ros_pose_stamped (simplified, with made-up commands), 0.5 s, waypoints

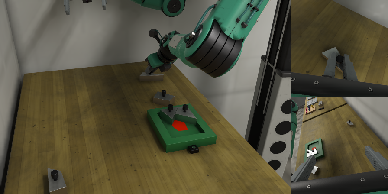R 608 -17 303, -9 87 -48, 99 4 -12, 110. L 384 -88 43, 37 -59 -72, -84 -54 0, 15. Camera 482 982 522, -7 -87 -49, -100 7 1
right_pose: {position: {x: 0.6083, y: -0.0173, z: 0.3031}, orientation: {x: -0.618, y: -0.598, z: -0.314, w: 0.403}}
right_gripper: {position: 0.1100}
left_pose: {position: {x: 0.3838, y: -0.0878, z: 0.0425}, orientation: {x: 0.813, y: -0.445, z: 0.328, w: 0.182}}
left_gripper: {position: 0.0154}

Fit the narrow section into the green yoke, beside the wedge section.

right_pose: {position: {x: 0.6085, y: -0.0175, z: 0.3030}, orientation: {x: -0.618, y: -0.598, z: -0.314, w: 0.402}}
left_pose: {position: {x: 0.3830, y: -0.0668, z: 0.0761}, orientation: {x: 0.839, y: -0.394, z: 0.340, w: 0.159}}
left_gripper: {position: 0.0003}
